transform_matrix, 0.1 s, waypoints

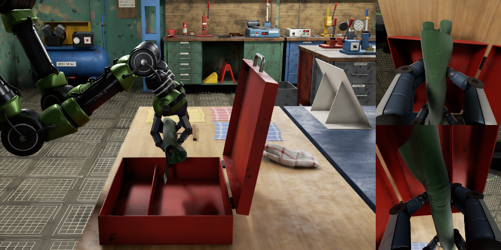R 602 -80 171, 0 1 -100, -100 0 0, 14, tips 0 -16 142, 12 15 146, -12 15 145. L 595 51 172, 0 0 -100, 100 0 0, 2, tips 0 10 140, 12 -9 144, -12 -10 145. Base. Camera 671 -1226 545, -2 96 -27, 100 2 0
right matrix: 0.001 -1.000 -0.004 0.602 -1.000 -0.001 0.006 -0.080 -0.006 0.004 -1.000 0.171; gripper: 0.014; thumb: 0.000 -0.016 0.142; index: 0.012 0.015 0.146; middle: -0.012 0.015 0.145
left matrix: 0.002 1.000 0.001 0.595 1.000 -0.002 0.001 0.051 0.001 0.001 -1.000 0.172; gripper: 0.002; thumb: 0.000 0.010 0.140; index: 0.012 -0.009 0.144; middle: -0.012 -0.010 0.145
base: 0.000 0.000 0.000

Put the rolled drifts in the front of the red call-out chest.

right matrix: -0.003 -1.000 0.001 0.602 -1.000 0.003 0.004 -0.079 -0.004 -0.001 -1.000 0.173; gripper: 0.000; thumb: 0.000 0.007 0.130; index: 0.012 -0.009 0.135; middle: -0.012 -0.008 0.135
left matrix: 0.003 1.000 0.005 0.595 1.000 -0.003 -0.001 0.052 -0.001 0.005 -1.000 0.173; gripper: 0.000; thumb: 0.000 -0.012 0.128; index: 0.012 0.012 0.134; middle: -0.012 0.012 0.134
base: 0.000 -0.012 0.000
